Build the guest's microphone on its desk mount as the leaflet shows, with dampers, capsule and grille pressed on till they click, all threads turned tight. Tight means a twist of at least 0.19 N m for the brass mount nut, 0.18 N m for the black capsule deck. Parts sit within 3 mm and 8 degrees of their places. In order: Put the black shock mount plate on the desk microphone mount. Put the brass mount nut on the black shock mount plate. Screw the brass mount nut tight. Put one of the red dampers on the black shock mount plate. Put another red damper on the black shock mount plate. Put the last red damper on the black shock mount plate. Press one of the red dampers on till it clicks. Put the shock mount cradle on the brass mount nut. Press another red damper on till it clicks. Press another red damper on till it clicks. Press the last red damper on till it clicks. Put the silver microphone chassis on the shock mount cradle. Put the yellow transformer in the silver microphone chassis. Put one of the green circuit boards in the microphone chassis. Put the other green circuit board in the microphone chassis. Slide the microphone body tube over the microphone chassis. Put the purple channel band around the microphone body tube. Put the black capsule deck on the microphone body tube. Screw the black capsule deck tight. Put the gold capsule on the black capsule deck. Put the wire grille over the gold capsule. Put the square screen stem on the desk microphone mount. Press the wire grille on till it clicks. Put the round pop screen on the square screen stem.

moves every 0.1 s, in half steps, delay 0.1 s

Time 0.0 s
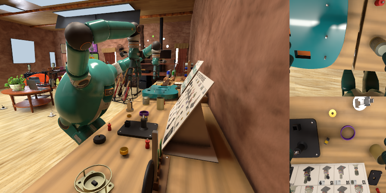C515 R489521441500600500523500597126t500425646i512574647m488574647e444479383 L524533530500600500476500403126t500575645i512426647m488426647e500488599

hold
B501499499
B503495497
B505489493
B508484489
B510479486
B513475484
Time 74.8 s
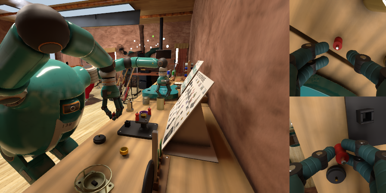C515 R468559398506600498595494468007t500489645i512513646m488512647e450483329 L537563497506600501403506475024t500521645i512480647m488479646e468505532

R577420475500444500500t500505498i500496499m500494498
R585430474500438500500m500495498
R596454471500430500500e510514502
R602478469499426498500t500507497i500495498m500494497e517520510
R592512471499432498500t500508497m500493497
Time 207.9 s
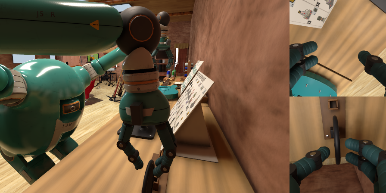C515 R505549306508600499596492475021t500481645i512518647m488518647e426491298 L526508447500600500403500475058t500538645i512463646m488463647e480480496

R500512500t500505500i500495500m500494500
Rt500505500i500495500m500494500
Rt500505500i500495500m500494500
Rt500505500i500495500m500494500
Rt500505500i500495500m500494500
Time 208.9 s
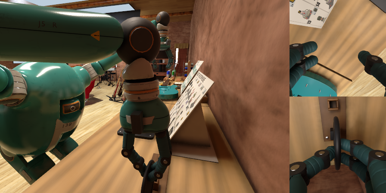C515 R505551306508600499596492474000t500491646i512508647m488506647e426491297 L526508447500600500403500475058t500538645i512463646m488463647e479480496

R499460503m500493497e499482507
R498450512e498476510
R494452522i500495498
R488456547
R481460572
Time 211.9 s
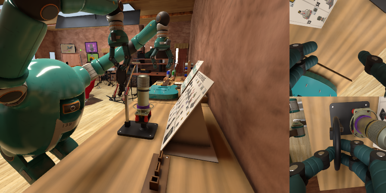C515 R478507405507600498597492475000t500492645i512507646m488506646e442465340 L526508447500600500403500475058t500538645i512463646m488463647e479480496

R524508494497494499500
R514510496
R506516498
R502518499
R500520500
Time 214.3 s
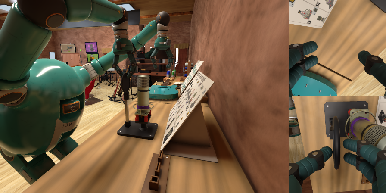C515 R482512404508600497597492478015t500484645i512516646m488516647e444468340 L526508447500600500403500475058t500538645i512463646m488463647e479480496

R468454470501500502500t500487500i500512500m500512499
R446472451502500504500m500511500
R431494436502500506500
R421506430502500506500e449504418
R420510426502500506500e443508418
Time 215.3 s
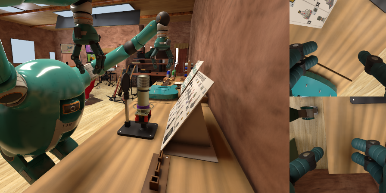C515 R450507374502600500597498478040t500471645i512528646m488528647e422473307 L526508447500600500403500475058t500538645i512463646m488463647e479480496

hold
hold
hold
R500500500
hold
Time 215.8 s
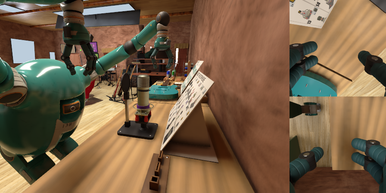C515 R447508371500600500598500478040t500471645i512528646m488528647e421473305 L526508447500600500403500475058t500538645i512463646m488463647e480480496

hold
hold
hold
hold
hold
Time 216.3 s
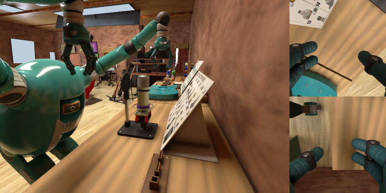C515 R447508371500600500598500478040t500471645i512528646m488528647e421473305 L526508447500600500403500475058t500538645i512463646m488463647e479480496

hold
hold
hold
hold
hold
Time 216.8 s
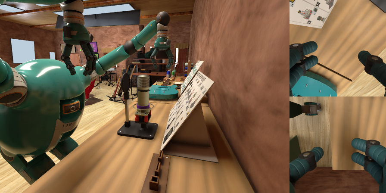C515 R447508371500600500598500478040t500471645i512528646m488528647e421473305 L526508447500600500403500475058t500538645i512463646m488463647e479480496

done
